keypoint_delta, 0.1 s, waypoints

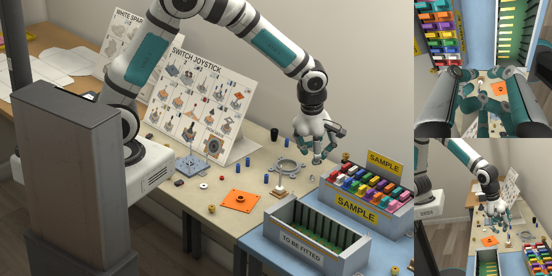R 293 999 1562, 10 99 8, -97 8 22, 33, tips 0 -26 147, 25 -8 146, -12 -17 93, -15 22 146, -25 -8 146. Base. Camera 2034, 0 52 86, 100 0 0

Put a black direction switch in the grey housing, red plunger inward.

R520553597515494516505501502i500500500m500500500r500500500l500500500 B500500500
